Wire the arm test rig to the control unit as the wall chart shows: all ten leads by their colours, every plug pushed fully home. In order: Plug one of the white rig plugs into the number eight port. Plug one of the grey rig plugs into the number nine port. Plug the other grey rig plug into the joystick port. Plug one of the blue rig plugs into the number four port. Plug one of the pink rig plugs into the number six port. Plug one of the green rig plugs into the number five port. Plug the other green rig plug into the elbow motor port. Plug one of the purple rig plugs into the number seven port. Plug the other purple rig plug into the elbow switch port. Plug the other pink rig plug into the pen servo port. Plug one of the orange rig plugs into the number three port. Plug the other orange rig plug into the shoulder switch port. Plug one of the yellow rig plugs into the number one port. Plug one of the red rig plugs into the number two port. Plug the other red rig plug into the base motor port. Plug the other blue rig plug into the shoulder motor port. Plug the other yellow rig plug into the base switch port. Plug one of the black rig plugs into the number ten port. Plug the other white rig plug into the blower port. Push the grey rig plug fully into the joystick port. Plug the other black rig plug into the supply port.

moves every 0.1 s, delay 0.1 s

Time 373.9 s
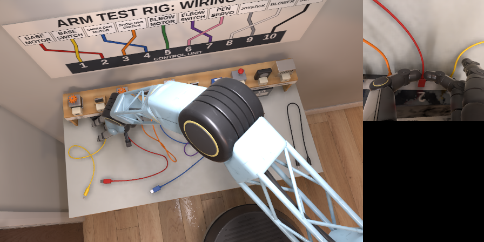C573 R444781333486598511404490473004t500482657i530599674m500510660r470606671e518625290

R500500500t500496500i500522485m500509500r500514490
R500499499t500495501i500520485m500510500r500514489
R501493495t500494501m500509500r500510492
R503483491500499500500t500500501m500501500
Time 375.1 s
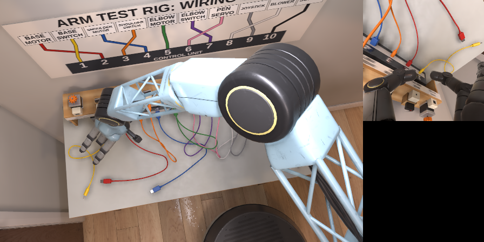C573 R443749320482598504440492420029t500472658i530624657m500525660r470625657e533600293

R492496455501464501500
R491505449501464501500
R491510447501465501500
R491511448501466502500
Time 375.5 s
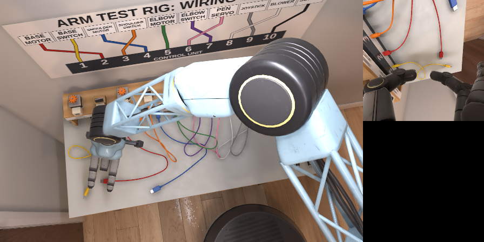C573 R440748299481598497491495401030t500472658i530624657m500525660r470625657e536599295

R492515456500471502500
R494522467500478501500
R497529480499487500500
R499533491499495500500
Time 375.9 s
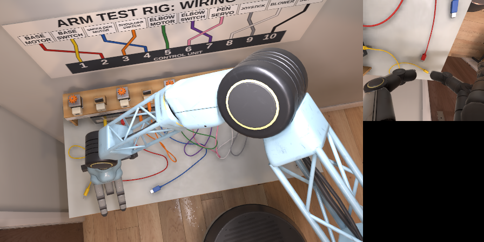C573 R437756282482598490531496405030t500472658i530624657m500525660r470625657e533606296

R500533498500499501500
R500531499500500501500
R501529499
R501527501
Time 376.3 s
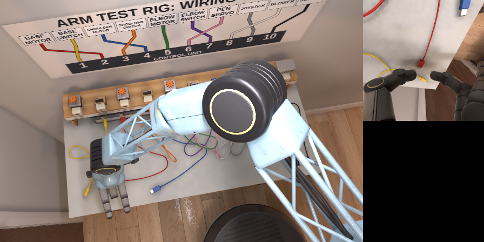C573 R436770280482598489533496406030t500472658i530624657m500525660r470625657e528617296

R501517501
R501507500
hold
hold
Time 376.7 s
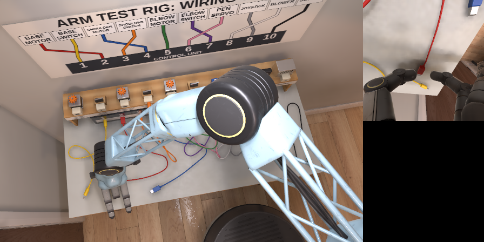C573 R437777281482598489533496406030t500472658i530624657m500525660r470625657e526623297

hold
hold
R500499500
R499500499
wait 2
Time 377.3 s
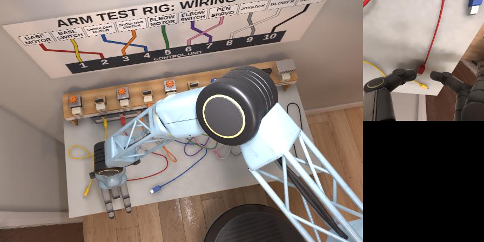C573 R436777280482598489533496406030t500472658i530624657m500525660r470625657e526623296

hold
R497507499500502500500t500501500m500499500
R493515498500503500500t500503500m500498500
R493518497500503500500t500503499m500498499
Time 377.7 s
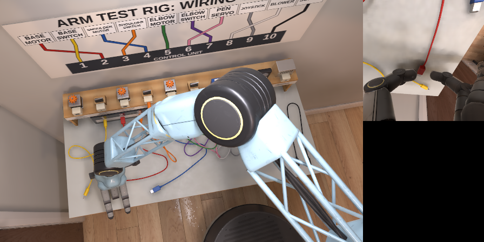C573 R435779280482598489531496405029t500473658i530624657m500525660r470625657e525624296

R496516498500502500500t500505498i500497503m500493497r500498502
R499512499t500499500i500501500m500499500r500500499
R500510499t500503499i500497503m500495498r500498501
R500506500t500499501i500501499m500502502r500502498
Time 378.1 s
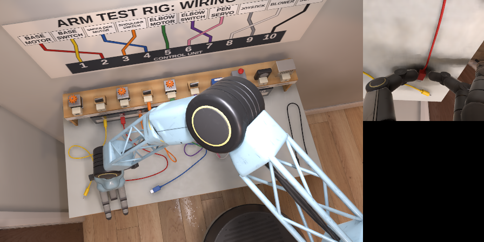C573 R434785279482598490529495404022t500475657i530624657m500521659r470622659e521629294

Rt500500501r500503497
Rr500503497
Rt500501500m500499500r500505496
Rt500505500m500495500
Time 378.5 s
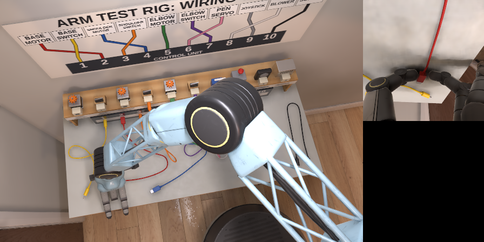C573 R434786279481598490529496404023t500476658i530624657m500522660r470619662e521630294

hold
Rt500505500m500495500
Rt500499500m500499500
Rt500503498i500497503m500492496r500500499
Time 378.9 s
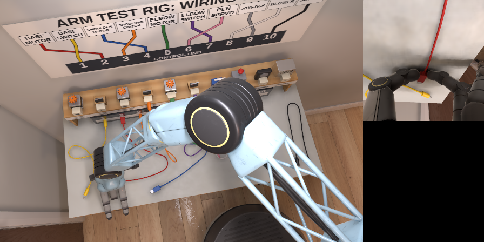C573 R434786279481598490529496404015t500480658i530625657m500518661r470623659e521630294

Rt500508494i500493506m500484490r500497503
Rt500513492i500493506m500479487r500493505
Ri500492506m500481489r500493506
Rt500513493i500492506m500480490r500492506
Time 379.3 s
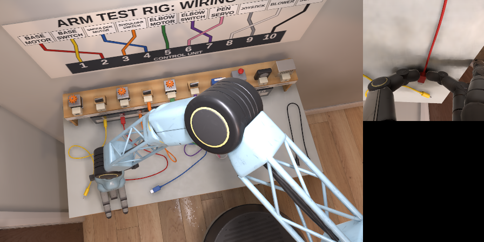C573 R434786279481598490529496404012t500480657i530618662m500515658r470616664e521630294

Ri500492506r500492505
R500496500t500510495i500492505m500485493r500492505
R500492501t500509495i500492505m500487493r500493504
R500486501t500511494i500492505m500485492r500492505
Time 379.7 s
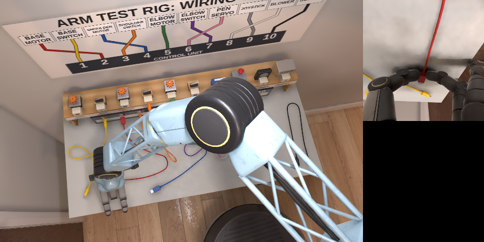C573 R433785279481598490529495404012t500480657i530611667m500515659r470607670e521630294

R501483500t500510495i500492505m500486493r500493504
R501488499t500507497i500492505m500491496r500494503
Rt500506497i500492505m500492497r500497501
Ri500494503r500498501
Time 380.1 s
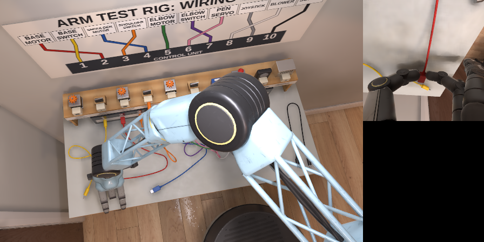C573 R434780279481598490529496404012t500480658i530602673m500515659r470598675e522625294

R500500500i500498501r500498501
R500497500500501500500
R500486500500504500500i500499500
R499472499500507500500
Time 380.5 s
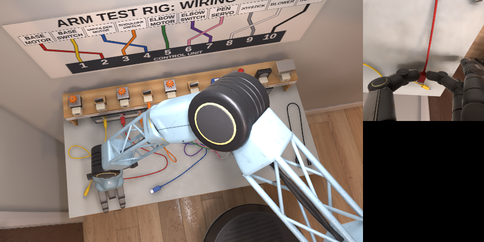C573 R434779279481598490528496404012t500480658i530598675m500515660r470597676e522625294

R498457499500510500500t500507496m500490495r500499500
R497448500500513500500t500508496i500498500m500488494
R496444502500517500500t500510495m500486493r500499500e508453485
R493446506500521500500t500511494m500484491
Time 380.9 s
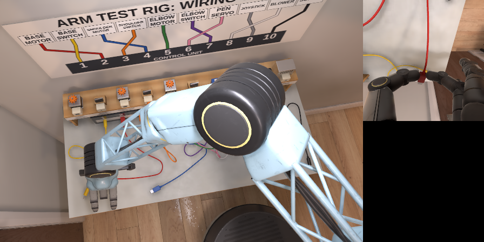C573 R432759280479598494510496401012t500480658i530595676m500515660r470595676e524609290

R487460516500528500500t500512493m500482490
R481476525500535500500t500513492m500480488
R477490532500538500500
R476497534501539500500t500515492m500479488
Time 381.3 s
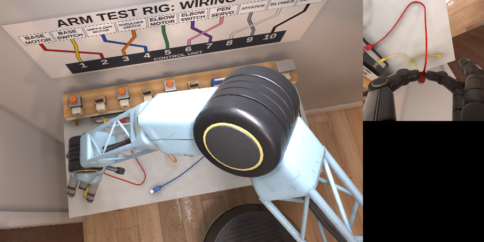C573 R426744288478597504465495406011t500480657i530594676m500515659r470595676e523594280

R477501535502539500500
R477502536502538500500
R479506538501534500500
R483511539501528500500
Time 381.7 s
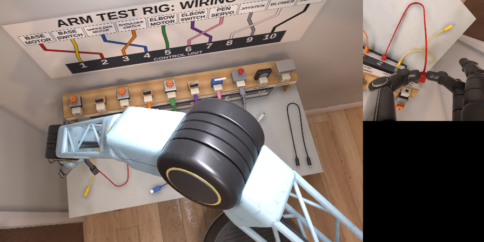C573 R416744304484597516419496441011t500481658i530594676m500515659r470595676e511598270

R488514535502521500500
R491513529502514500500
R494511523501507500500
R497509519
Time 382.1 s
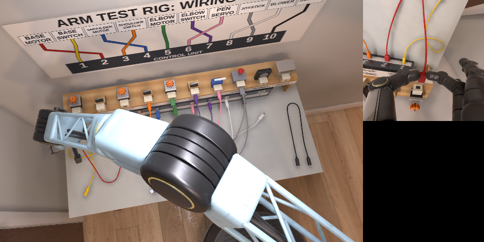C573 R411750318489597520406497467011t500481658i530594676m500515659r470595676e504612269

R500506512501501500500t500513493i500500501m500481490r500499500
Rt500510495i500498501m500486494r500497501
Rt500507496m500490496
Rr500499500
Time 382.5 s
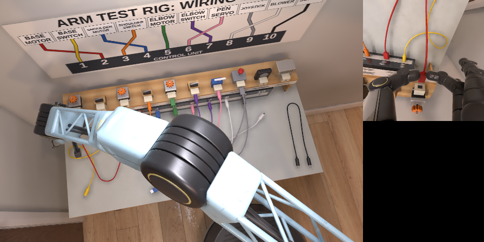C573 R410752322490597521405497468012t500481658i530593677m500516660r470593677e503617270

Ri500501500r500501500
R500499502t500507496
R500499503500499501500
R500499504
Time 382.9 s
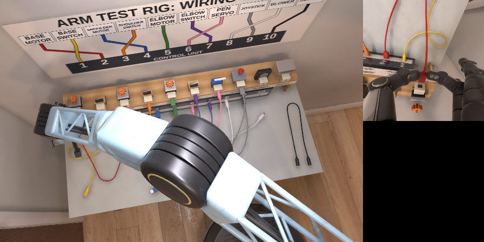C573 R410752322490597521405497468012t500481658i530594677m500516660r470594677e503617270

R500498505
R500498504
R500499504499500500500
R500501504
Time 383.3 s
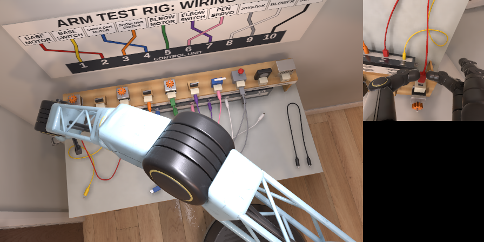C573 R410751324489597521406496467012t500481658i530594677m500516660r470594677e504617272

R499502504
R499502503
R499502503
R499501504
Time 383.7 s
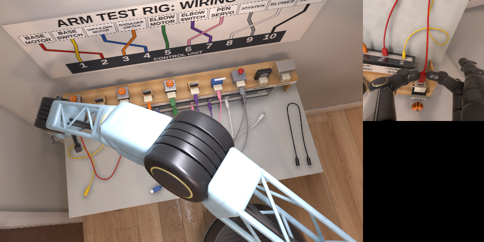C573 R410752326489597520406496467012t500481658i530594677m500516660r470594677e504619273

R499500504
R500499504t500508496i500501499m500489495r500501499
Rt500507496m500490495
Rt500508496m500489495
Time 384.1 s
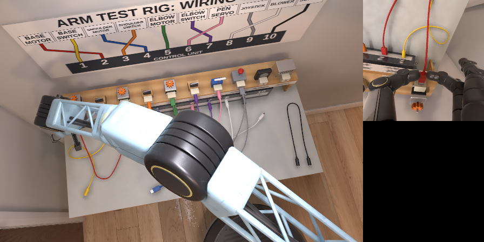C573 R409752327489597520406496467012t500481658i530594676m500516660r470594676e504621273

Rt500509495m500486493
Rt500511494m500483491
R500500502t500512493m500481490
R500500504t500514492m500479488
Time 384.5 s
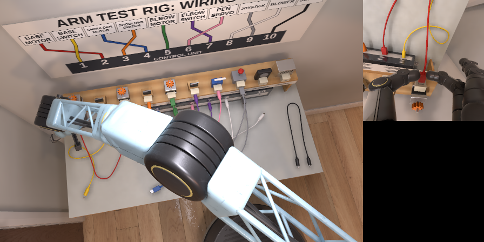C573 R409752327489597520406496467011t500481658i530595676m500516660r470595676e504620273

R499500506m500478488
R499500507
R499500508
R498500509
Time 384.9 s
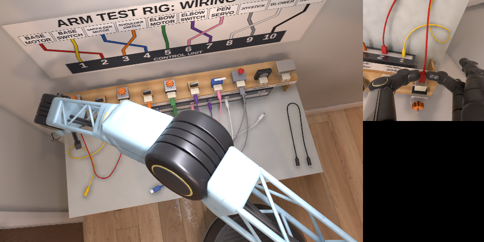C573 R409752328489597520406496467011t500481658i530595676m500515660r470595676e504622274

R498499510
R498499511
hold
Rm500478487
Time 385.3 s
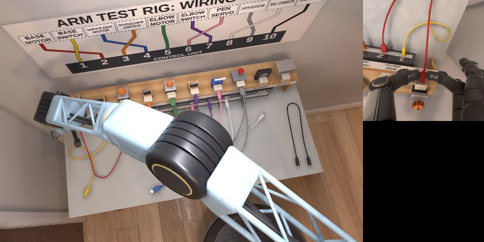C573 R409752329489597520406496468011t500481658i530595676m500515660r470595676e504623274

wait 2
R499499504t500507496m500488494
R500499501t500499500m500499500
R500499500m500500501
R501498499t500499500m500500499
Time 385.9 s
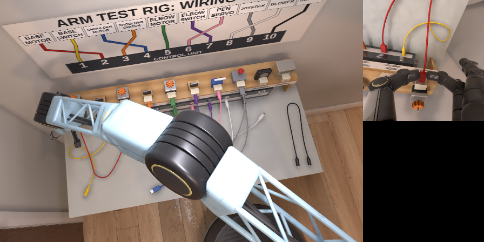C573 R409752329489597520405496468012t500480658i530595676m500516660r470595676e504622274

R502490494500499500500t500499500m500500499
R505482488500497500500t500501500i500502499m500499499r500502499
R512480483500490500500t500497500m500502499
R521485482499482500500t500493500i500513493m500507500r500513493
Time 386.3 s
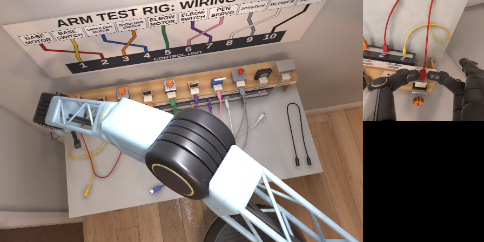C573 R410748327488597520406496466015t500479658i530595676m500517660r470595676e505617273

R530489480499474500500t500492500i500517491m500508500r500520489
R537490476499468500500t500495500i500521487r500517490
R543494472499464499500i500516489r500513491
R547500470499463499500i500511492r500510492
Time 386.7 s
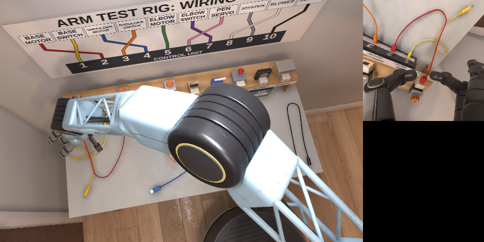C573 R421743318482597515425496434028t500473658i530613666m500525660r470613666e517600278

R549505468499463499500i500506495r500508493
R550507467498464499500r500505496
R551508468498464499500i500502498
R551509468498463500500r500501499
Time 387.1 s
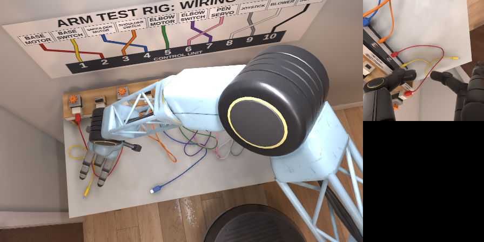C573 R442744304478597504471497404030t500472658i530622659m500525660r470623658e534591288

R550509467499463500500
R550509467499464499500
R548508467499465499500e538511527
R546510469499466499500e534513524
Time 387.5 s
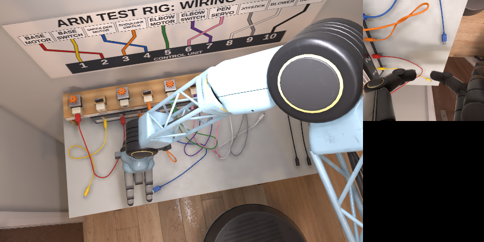C573 R464748289480598492526498403030t500472658i530623659m500525660r470624657e550590298

R539516475499471499500e522515518
R529523480499478499500e509519514
R516529488499488499500e498522511
R508534495499495499500e488525507
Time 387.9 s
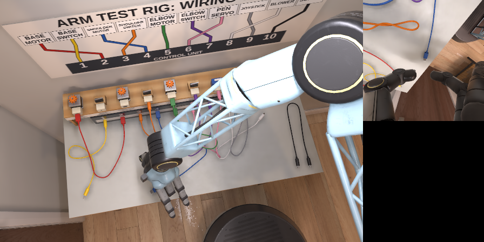C573 R481755278486598485564497423030t500472658i530623659m500525660r470624657e559595305

R503534499
R500532499
R500530500
R500526500
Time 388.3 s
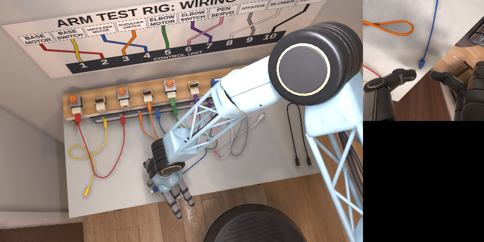C573 R483769276487598483568496426030t500472658i530623659m500525660r470624657e553606308

R500514500
R501504499
hold
hold
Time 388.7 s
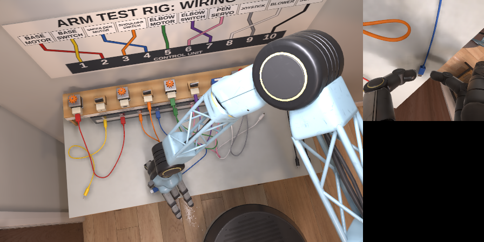C573 R483777276487598483567496426030t500472658i530623659m500525660r470624657e549611308

R497508498500498500500t500501500i500502498m500499500
R496516495500497500500t500502499i500501499m500496498r500499501
R496518496500498500500t500501500i500502498m500498500r500501500
R497515497500499500500t500501500m500498500
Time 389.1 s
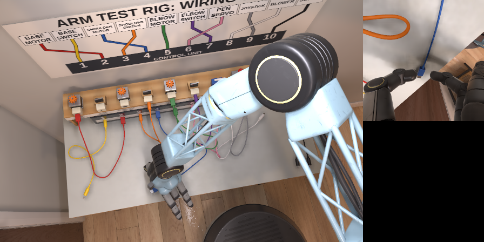C573 R482780275488598483569496428028t500473657i530622659m500524660r470624657e547614308

R500513498500499500500t500506498i500500499m500492497r500495504
R500510500t500501500i500503497m500499500r500499501
R500505501t500501500m500499500
R500501500t500500501i500505496m500503502
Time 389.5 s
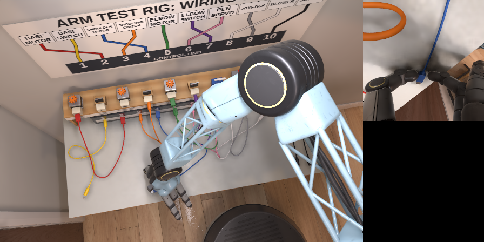C573 R481786274488598482570496429020t500476657i530619662m500519658r470622659e544619308

Ri500505496m500500501r500501499
Rt500504501m500496501
Rt500505500
Rt500505500m500495500
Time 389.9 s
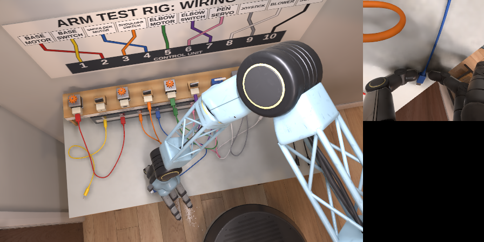C573 R481786275488598482570496429020t500476658i530623658m500520660r470625657e544619308

Rt500504500m500495500
Rt500504500m500495500
Rt500501499i500501499m500496498r500499501
Rt500505496i500498502m500489493r500494505
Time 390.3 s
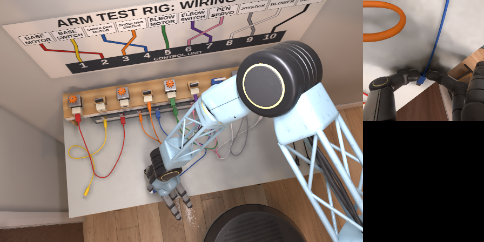C573 R481786275488598482570496429011t500481658i530623658m500515661r470625657e544619308

Rt500510493i500494505m500482488r500493506
Rt500512493i500491507m500481488r500492506
Rt500513493i500491507m500479487r500492506
Ri500494504r500492506
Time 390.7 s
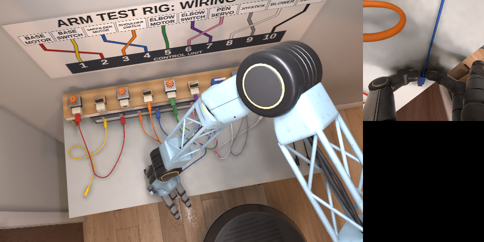C573 R481786274488598482570496429010t500481658i530616665m500514660r470618662e544619308

R500499500t500510495i500497502m500484491r500492505
R500496500t500507497i500498501m500489495r500492505
R500492500m500489494r500492505
R500486500r500492505
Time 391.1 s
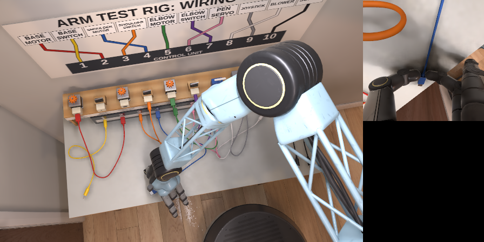C573 R481786275488598482570496429010t500481658i530605672m500514661r470608669e544619308

R500483500r500492505
R501488500
hold
R500500500
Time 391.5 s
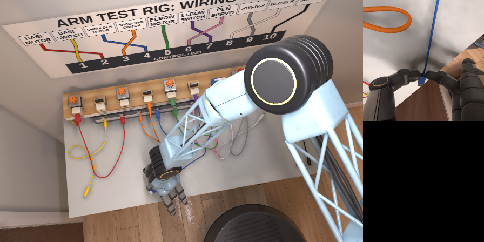C573 R481780275488598483570496429010t500481658i530602674m500514661r470599675e547614307

hold
R499498500
R495488499500503500500
R488478497500506500500
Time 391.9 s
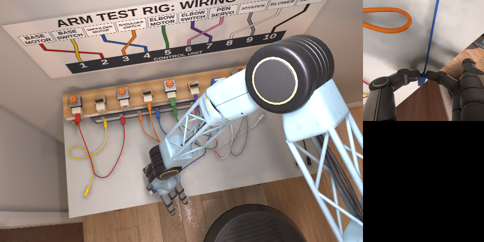C573 R481780275488598482570496429010t500481658i530602674m500514661r470598676e547614308

R476479494500512500500t500507496i500506496m500487493r500501499
R464487493500519500500t500508495m500485491
R457495492500522500500t500510495m500483490r500500499
R455498491500523500500t500511494m500481488r500498500
